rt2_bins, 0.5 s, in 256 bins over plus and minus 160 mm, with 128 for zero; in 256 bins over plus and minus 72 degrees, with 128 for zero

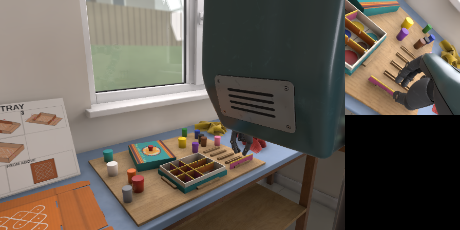R 356 -329 68, 1 2 -100, 100 8 1, 14, tips 15 32 125, 24 61 125, 7 61 126, -10 40 66, -21 39 60. Base. Camera -124 330 422, 78 -56 -26, -58 -81 -1

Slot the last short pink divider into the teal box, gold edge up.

0 127 124 123 128 128 123 217 128 128 128 128 128 128 128 128 128 128 128 128 128 128 128 128 128 128
